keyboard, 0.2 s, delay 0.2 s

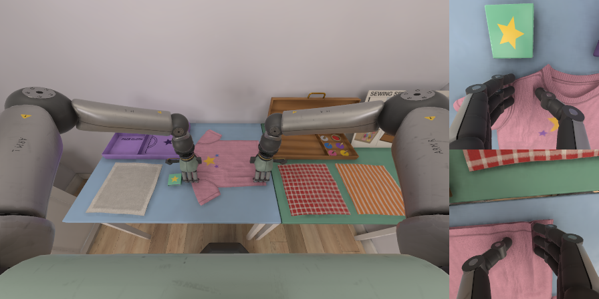R 165 645 356, -1 100 -2, -1 -2 -100, 36, tips 0 -30 145, 23 24 146, 0 24 146, -23 24 147. L -151 644 353, 1 100 -2, 0 2 100, 34, tips 0 28 145, 23 -24 147, 0 -24 147, -23 -24 147. Base. Head 0 52. Camera 1444, 0 79 62, 100 0 0

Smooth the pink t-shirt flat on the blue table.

R> x13 thumb 0 2 0 index 0 -3 0 middle 0 -3 0 ring 0 -3 0 L> x15 thumb 0 -3 0 index 0 3 0 middle 0 3 0 ring 0 3 0
